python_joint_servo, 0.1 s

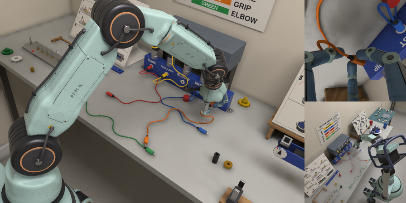R joints 26 21 93 30 37 -51, 558 -213 61, 41 4 -91, 91 9 41, 20, tips 0 -30 140, 13 3 141, -11 -1 138. Torso joints 118. Base. Camera -253 -500 729, 63 44 -64, 62 -78 8
arm.servo_j([0.458, 0.374, 1.621, 0.518, 0.640, -0.896])
arm.gripper.move(0.020)
arm.move_thumb(0.000, -0.030, 0.140)
arm.move_index(0.013, 0.003, 0.141)
arm.move_middle(-0.011, -0.001, 0.138)
torso.move(0.118)
base.move(0.000, 0.000, 0.000)

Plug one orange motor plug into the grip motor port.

arm.servo_j([0.436, 0.447, 1.531, 0.476, 0.689, -0.890])
arm.gripper.move(0.005)
arm.move_index(0.000, 0.000, 0.133)
arm.move_middle(0.000, 0.000, 0.133)
